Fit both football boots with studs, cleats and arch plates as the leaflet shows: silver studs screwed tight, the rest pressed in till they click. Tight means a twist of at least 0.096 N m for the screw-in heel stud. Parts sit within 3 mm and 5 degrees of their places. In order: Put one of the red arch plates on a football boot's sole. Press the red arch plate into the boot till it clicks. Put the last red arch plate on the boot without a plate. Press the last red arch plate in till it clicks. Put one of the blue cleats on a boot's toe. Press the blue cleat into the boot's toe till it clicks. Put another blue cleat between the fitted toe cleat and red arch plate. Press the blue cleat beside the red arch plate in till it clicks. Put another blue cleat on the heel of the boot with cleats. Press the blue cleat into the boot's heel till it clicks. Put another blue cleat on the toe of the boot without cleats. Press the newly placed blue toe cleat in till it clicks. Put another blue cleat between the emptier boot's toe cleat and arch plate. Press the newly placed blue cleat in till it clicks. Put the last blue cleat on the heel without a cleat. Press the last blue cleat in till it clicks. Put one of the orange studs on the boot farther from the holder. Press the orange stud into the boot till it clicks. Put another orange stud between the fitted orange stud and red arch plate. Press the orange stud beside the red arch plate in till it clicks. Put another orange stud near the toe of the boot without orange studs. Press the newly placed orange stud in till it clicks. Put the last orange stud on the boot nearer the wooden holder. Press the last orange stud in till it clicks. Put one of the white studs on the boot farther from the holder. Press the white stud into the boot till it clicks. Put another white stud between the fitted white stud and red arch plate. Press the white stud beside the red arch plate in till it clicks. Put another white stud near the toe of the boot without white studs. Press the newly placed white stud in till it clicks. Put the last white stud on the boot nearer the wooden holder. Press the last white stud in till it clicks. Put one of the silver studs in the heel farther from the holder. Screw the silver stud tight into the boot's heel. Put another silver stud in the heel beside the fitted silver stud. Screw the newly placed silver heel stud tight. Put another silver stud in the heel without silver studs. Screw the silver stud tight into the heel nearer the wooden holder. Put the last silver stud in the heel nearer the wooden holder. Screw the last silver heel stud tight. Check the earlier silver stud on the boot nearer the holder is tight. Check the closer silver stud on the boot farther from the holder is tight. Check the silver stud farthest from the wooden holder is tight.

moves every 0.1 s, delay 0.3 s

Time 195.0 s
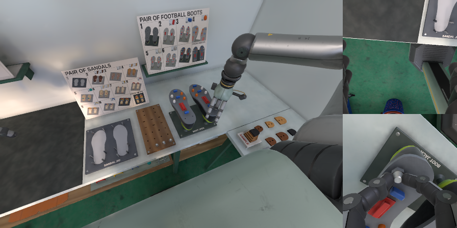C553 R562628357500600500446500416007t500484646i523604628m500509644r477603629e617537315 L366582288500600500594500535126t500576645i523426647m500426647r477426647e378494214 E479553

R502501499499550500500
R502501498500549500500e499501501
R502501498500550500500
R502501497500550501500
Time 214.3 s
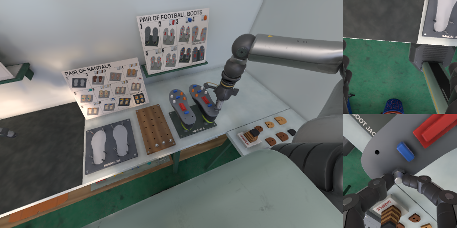C553 R562629358500600500529500596008t500484645i523604628m500510643r477603628e618541314 L366582288500600500594500535126t500576645i523426647m500426647r477426647e378495214 E479553

R500499497500500500500t500499500m500499500
R500497497m500501500
R500495498500495500500t500499500
R500496498500476500500t500498500m500500499e498495501
R500498499500457500500e498493501
R499499499501448500500t500497500m500501500
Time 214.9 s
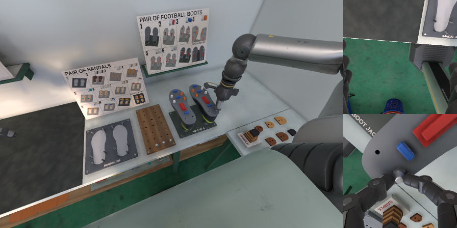C553 R562629357500600500530500596010t500484645i523604628m500511643r477603628e618541314 L366582288500600500594500535126t500576645i523426647m500426647r477426647e378495214 E479553

R500499499501446500500t500498500m500501500
R501499499500446499500
R501499499500447499500
R500500499501447500500t500498500m500502501e498496501
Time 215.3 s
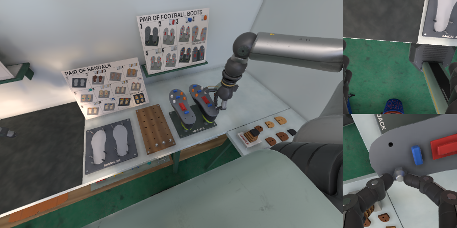C553 R562628357500600500485500599012t500482645i523604628m500512643r477603628e618539314 L366582288500600500594500535126t500576645i523426647m500426647r477426647e378494214 E479553

R500500499501446500500i500499501m500503502
R500499499500446500500t500498500m500504503r500499501
R500499499500446499500m500504502
R500499499501446499500m500503501e497496502
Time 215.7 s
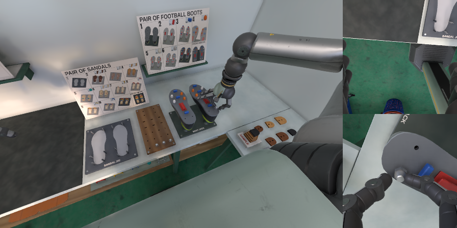C553 R562628357500600500413500548015t500481645i523604628m500514643r477603628e618539314 L366582288500600500594500535126t500576645i523426647m500426647r477426647e378494214 E479553

R500499499500447500500m500503501
R500499499500447500500
R501500499501447500500e498497501
R501499499501447500500
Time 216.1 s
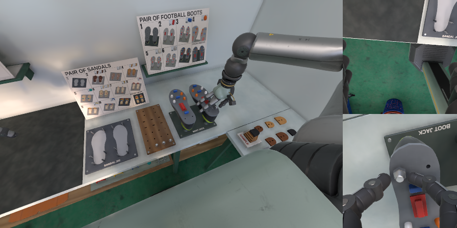C553 R562628357500600500402500479021t500479645i523603629m500518646r477603629e618538314 L366582288500600500594500535126t500576645i523426647m500426647r477426647e378495214 E479553

R500498499501446500500
R500499499500447499500
R500500499500447499500e498495502
R500499499501447500500
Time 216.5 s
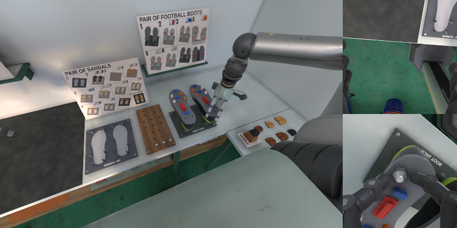C553 R562628357500600500449500414023t500479645i523603629m500520647r477603629e618537314 L366582288500600500594500535126t500576645i523426647m500426647r477426647e378494214 E479553

R500499499501446500500
R500499499500447500500e497495502
R498500497500445500500
R495500494500445500500
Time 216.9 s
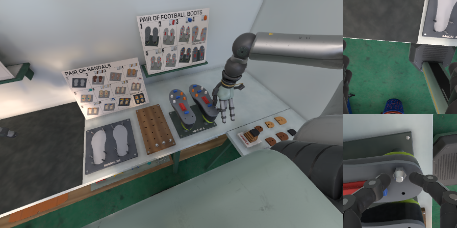C553 R562628357500600500538500408023t500479645i523603629m500520647r477603629e618536314 L366582288500600500594500535126t500576645i523426647m500426647r477426647e378495214 E479553

R496498495501445499500e497496502
R499498498500446499500e497494502
R501499500500446500500
R501501500500447500500
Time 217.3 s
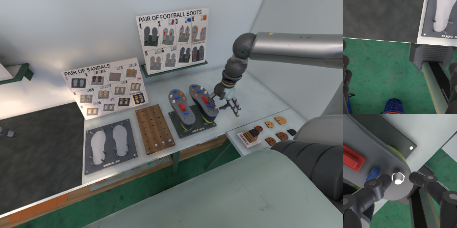C553 R562628357500600500593500464023t500479645i523603629m500520647r477603629e617535314 L366582288500600500594500535126t500576645i523426647m500426647r477426647e377495213 E479553

R501500500501449500500e498496501
R501501499501461500500
R500503498500475500500
R500503498500488500500
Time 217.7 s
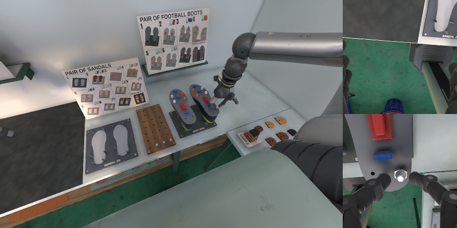C553 R562628357500600500590500544023t500479645i523603629m500520647r477603629e617534314 L366582288500600500594500535126t500576645i523426647m500426647r477426647e378494214 E479553

hold
hold
hold
Rt500506500i500501499m500492500r500501499
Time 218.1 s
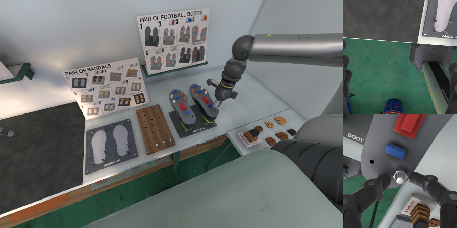C553 R562629357500600500564500577023t500479645i523603629m500520647r477603629e617534314 L366582288500600500594500535126t500576645i523426647m500426647r477426647e378495214 E479553

Rm500486495
Rt500506500m500485494
Rm500485494
Rt500504500m500486493
Rt500506499m500486493
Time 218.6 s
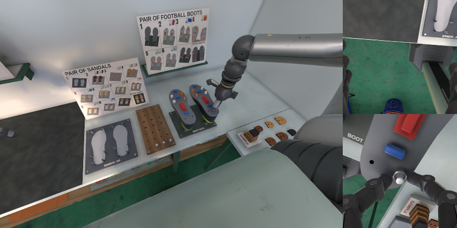C553 R562629357500600500564500577018t500481645i523603629m500517647r477603629e617534314 L366582288500600500594500535126t500576645i523426647m500426647r477426647e378495214 E479553

Rt500508499
Rt500510498
Rt500511497
Rt500511496
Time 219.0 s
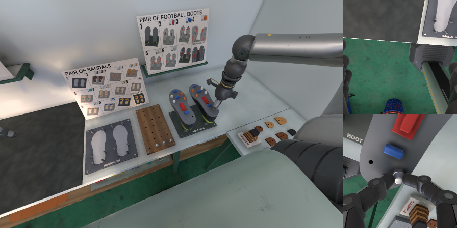C553 R562629358500600500564500577010t500483646i523604628m500511644r477603628e617534314 L366582288500600500594500535126t500576645i523426647m500426647r477426647e378495214 E479553

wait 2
R500500499500522500500
R500500499499544500500
R500500499499551500500e498499502
R500500499500550500500
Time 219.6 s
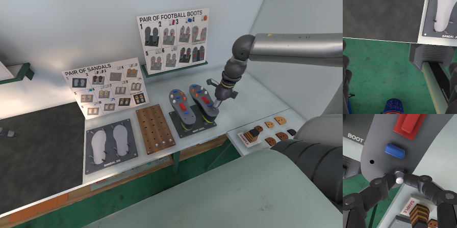C553 R562629357500600500564500577008t500486646i523604628m500512644r477603628e617534314 L366582288500600500594500535126t500576645i523426647m500426647r477426647e378495214 E479553

R500500499500551500500
R500500499500551500500
R501500499500552500500e500502501
R501500499500551500500
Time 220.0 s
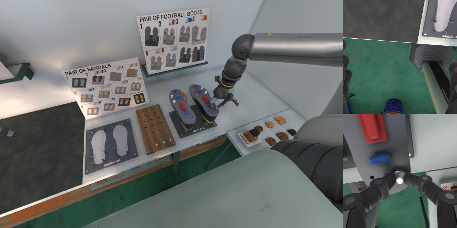C553 R562629357500600500599500516008t500486645i523604628m500512644r477603628e617534314 L366582288500600500594500535126t500576645i523426647m500426647r477426647e378494214 E479553

R500500499500551500500e500500501
R500500499500551501500
R501500499500551501500
R501500499499551500500e498499502
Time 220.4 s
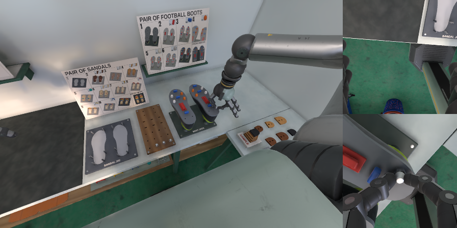C553 R562629357500600500581500442008t500486645i523604628m500512644r477603628e617536314 L366582288500600500594500535126t500576645i523426647m500426647r477426647e378494214 E479553

R500500499499551500500
R500500499499551500500
R501500498500551501500
R501500498500551501500e500501500
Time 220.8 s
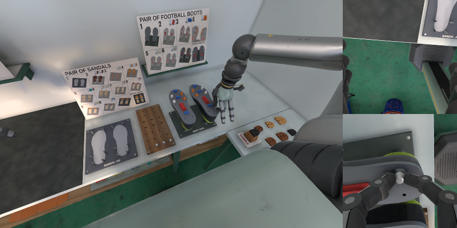C553 R562629357500600500516500401008t500486645i523604628m500512644r477603628e617537314 L366582288500600500594500535126t500576645i523426647m500426647r477426647e378495214 E479553

R501500498499552500500
R500500499499551500500
R500500498499552500500
R501500498500551501500e498500501
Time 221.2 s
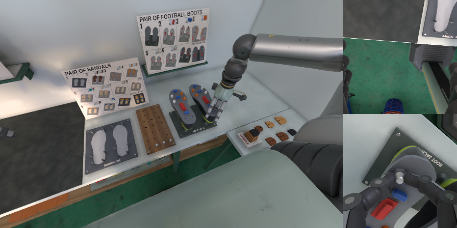C553 R562629357500600500450500413008t500486645i523604628m500512644r477603628e618538314 L366582288500600500594500535126t500576645i523426647m500426647r477426647e378494214 E479553

R501500498500551501500
R500500498500551501500
R500500498499552500500
R500500498499552500500
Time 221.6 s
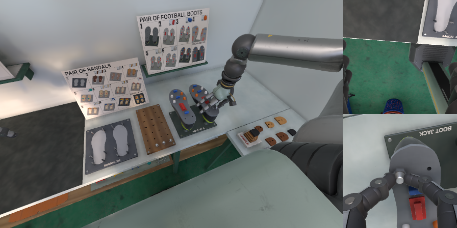C553 R562629357500600500401500484008t500486645i523604628m500512644r477603628e618538314 L366582288500600500594500535126t500576645i523426647m500426647r477426647e378494214 E479553

R500500498500550501500e498499501
R500500498500551501500
R500500498500551500500
R500500499500552500500
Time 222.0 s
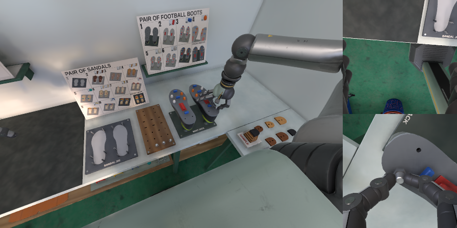C553 R562629357500600500419500558008t500486645i523604628m500512644r477603628e618540315 L366582288500600500594500535126t500576645i523426647m500426647r477426647e378495214 E479553

R500500499500552501500e499501501
R500500499500548501500
R500500499500530500500
hold
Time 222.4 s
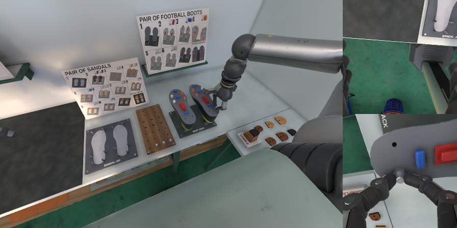C553 R562629357501600500483500599008t500487645i523604628m500512644r477603628e618540315 L366582288500600500594500535126t500576645i523426647m500426647r477426647e378494214 E479553

R500500499500501500500
hold
Rt500499500m500488495
Rm500496499
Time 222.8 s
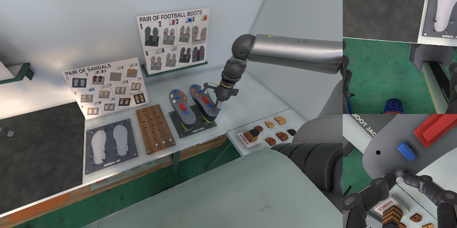C553 R562629357500600500529500596008t500487645i523604628m500512644r477603628e618541315 L366582288500600500594500535126t500576645i523426647m500426647r477426647e378495214 E479553

Rm500501500
R500498498
R500496499500496500500t500499500m500502500
R500496499500477500500m500501500
R500498499501457500500t500497500m500503500e499495500
R500499499501449500500t500493500m500506501
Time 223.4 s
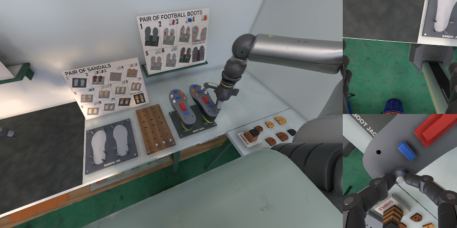C553 R562629357500600500529500596011t500485645i523604628m500514645r477603628e618541314 L366582288500600500594500535126t500576645i523426647m500426647r477426647e378495214 E479553

R500498499500448500500i500499501r500499501
R501499499500447499500m500504502
R500500499501447500500
R500500499500448500500e499497501
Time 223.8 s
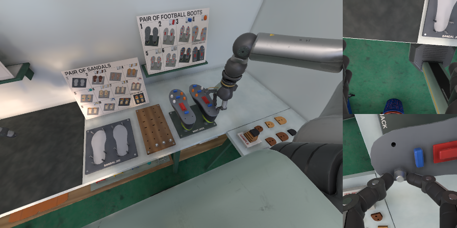C553 R562628357500600500476499597016t500483645i523604628m500516645r477603628e618539314 L366582288500600500594500535126t500576645i523426647m500426647r477426647e378494214 E479553

R500499499500448499500
R500499499501448499500
R500499499501448500500e498498501
R501499499500447500500
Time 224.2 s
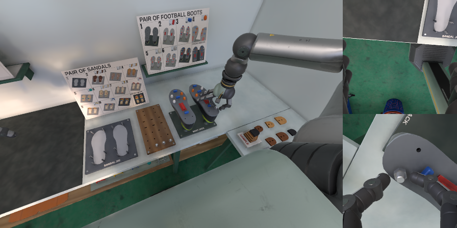C553 R562628357500600500413500550024t500478645i523603629m500520647r477603629e618539314 L366582288500600500594500535126t500576645i523426647m500426647r477426647e378494214 E479553

R501499499500446500500
R500500499500448500500e497495502
R500499499501448500500
R500498500501447500500
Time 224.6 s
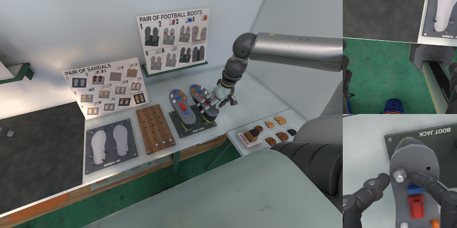C553 R562628357500600500407500463025t500478645i523603629m500520647r477603629e618538314 L366582288500600500594500535126t500576645i523426647m500426647r477426647e378494214 E479553

R501499499501447499500
R500500499501447499500e496496503
R500500499500448500500
R500499499500448500500
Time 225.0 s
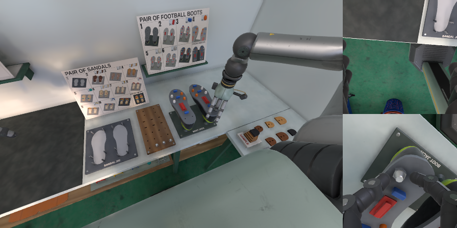C553 R562628357500600500463500407025t500478645i523603629m500520647r477603629e618537314 L366582288500600500594500535126t500576645i523426647m500426647r477426647e378494214 E479553

R500499499501448500500e498496501
R500499499501447500500
R499500498500450500500
R495502495500461500500
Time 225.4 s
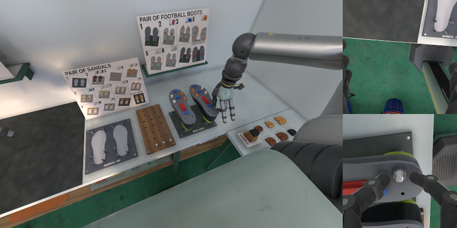C553 R562628357500600500540500409025t500478645i523603629m500520647r477603629e617537314 L366582288500600500594500535126t500576645i523426647m500426647r477426647e378495214 E479553

R493504492499473500500
R495502496500487500500t500498500
R499500499500496500500
Rt500499500
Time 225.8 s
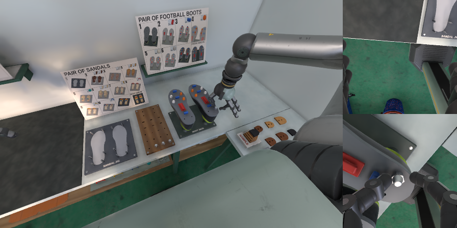C553 R562629357500600500587500451022t500480645i523603629m500520647r477603629e617536314 L366582287500600500594500535126t500576645i523426647m500426647r477426647e377495213 E479553

hold
hold
hold
Ri500501499m500488497r500501499
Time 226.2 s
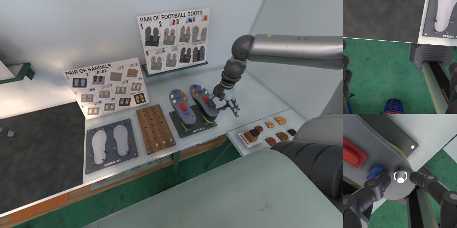C553 R562629357500600500591500458024t500479645i523603629m500520647r477603629e617536315 L366582288500600500594500535126t500576645i523426647m500426647r477426647e378495214 E479553

R500499499t500509500m500485495
Rt500511500m500486495
Rm500486494
Rm500486494
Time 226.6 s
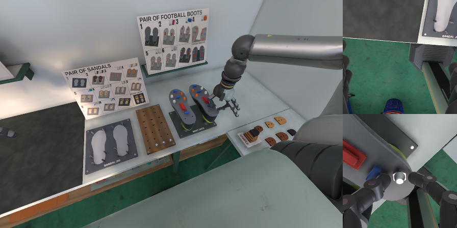C553 R562629357500600500591500458022t500479645i523603629m500519646r477603629e617536315 L366582288500600500594500535126t500576645i523426647m500426647r477426647e378495214 E479553

Rm500486493
Rm500487494
hold
Rt500506498
Rm500488494
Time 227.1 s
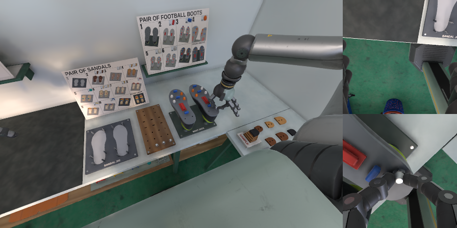C553 R562629357500600500591500458008t500485646i523604628m500511644r477603628e617536315 L366582288500600500594500535126t500576645i523426647m500426647r477426647e378495214 E479553

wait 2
R500500499500522500500e497498502
R500500499500544500500
R500500499500552500500
R500500499500553500500
R500500500500552500500e498499502
R500500500499553500500
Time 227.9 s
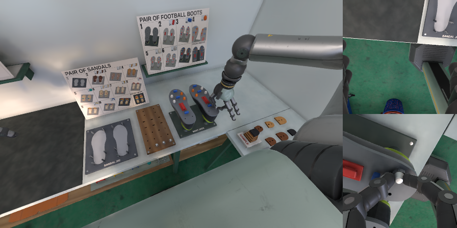C553 R562629357500600500573500431008t500485646i523604628m500510644r477603628e617536314 L366582288500600500594500535126t500576645i523426647m500426647r477426647e378495214 E479553

R500500500499552501500
R501500500500551501500
R501500499500552500500e499500501
R501500499499553500500
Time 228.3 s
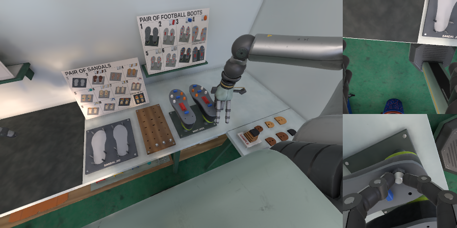C553 R562629357500600500500500400008t500485646i523604628m500510644r477604628e617537315 L366582288500600500594500535126t500576645i523426647m500426647r477426647e378494214 E479553

R501500499499552500500
R501500499500551500500
R501500499500552500500e498500502
R502500499499553501500
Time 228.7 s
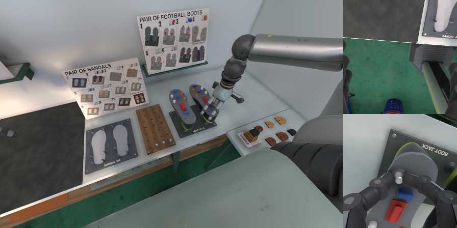C553 R562629357500600500429500430008t500485646i523604628m500510644r477604628e618538315 L366582288500600500594500535126t500576645i523426647m500426647r477426647e378494214 E479553

R501500498500553501500
R501500498500552501500e500501500
R501500498499551501500
R501500498499552500500
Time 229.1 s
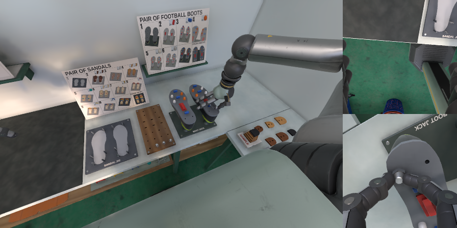C553 R562629358500600500401500512008t500485646i523604628m500510644r477604628e618539315 L366582288500600500594500535126t500576645i523426647m500426647r477426647e378495214 E479553

R501500498499553500500
R501500498500552500500e499500501
R501500497500552500500
R500500497500548501500
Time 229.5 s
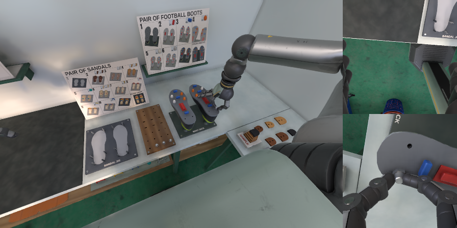C553 R562629358500600500439500579008t500485646i523604628m500510644r477604628e618540314 L366582288500600500594500535126t500576645i523426647m500426647r477426647e378495214 E479553

R500500498500530501500
R500500498500510500500
hold
hold
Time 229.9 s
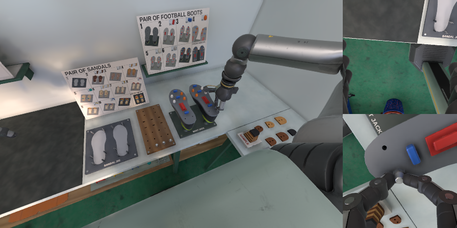C553 R562629357500600500507500600008t500485646i523604628m500511644r477604628e618541314 L366582288500600500594500535126t500576645i523426647m500426647r477426647e378494214 E479553

Rt500504499m500491496
Rt500501500m500497499
Rt500499500m500501500
hold
Rt500499500
Rt500498500m500500499
Rt500496500m500502500
Rt500496500m500503500
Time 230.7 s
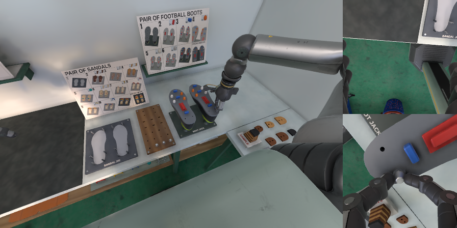C553 R562629357500600500511500599010t500484646i523604628m500513644r477604628e618541314 L366582288500600500594500535126t500576645i523426647m500426647r477426647e378494214 E479553

hold
Rt500499500m500501500
R500498499500499500500t500498499m500502501
R499492498500492500500t500499499i500499501m500502502r500499501
R496486497500484500500e498492501
